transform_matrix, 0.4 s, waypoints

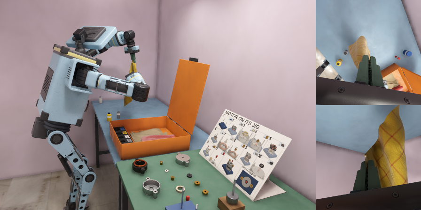R 488 -21 259, 49 64 -59, -81 59 -3, 2. L 520 88 471, 22 2 -98, 59 -80 11, 3. Base. Camera -284 -1569 642, 52 81 -28, 85 -53 5
right matrix: -0.330 -0.808 0.489 0.488 -0.492 0.589 0.641 -0.021 -0.806 -0.029 -0.591 0.259; gripper: 0.002
left matrix: 0.775 0.593 0.216 0.520 0.604 -0.797 0.022 0.088 0.185 0.114 -0.976 0.471; gripper: 0.003
base: 0.000 0.000 0.000

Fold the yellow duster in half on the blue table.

right matrix: -0.330 -0.879 0.343 0.490 -0.642 0.476 0.601 -0.034 -0.692 -0.022 -0.722 0.274; gripper: 0.000
left matrix: 0.657 0.739 0.149 0.517 0.743 -0.669 0.037 0.109 0.127 0.087 -0.988 0.455; gripper: 0.004
